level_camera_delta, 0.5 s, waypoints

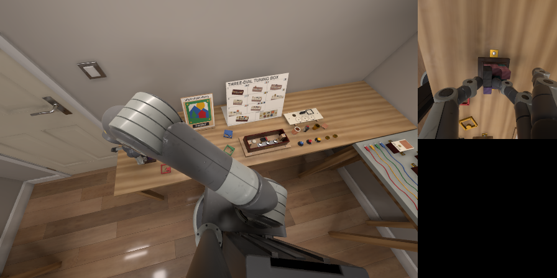R -381 763 315, -2 100 5, -21 -5 98, 17, tips 0 -22 176, 30 102 174, 0 19 178, -30 94 177. Base. Camera 841, 0 87 48, 100 0 0

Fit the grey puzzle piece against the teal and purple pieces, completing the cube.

R501491500500500500505t500497499i500517487m500503500r500520489 B500500500
